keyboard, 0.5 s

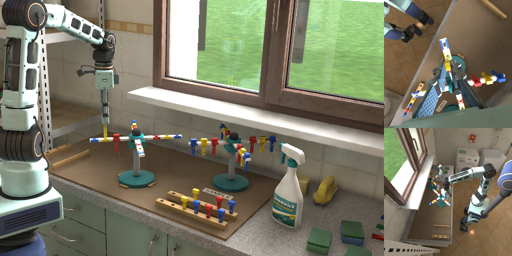R -298 524 1576, 0 100 0, -22 0 97, 13. Base. Camera 1695, 1 33 94, 100 -4 0

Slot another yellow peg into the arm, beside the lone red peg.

> a1 f30 x13
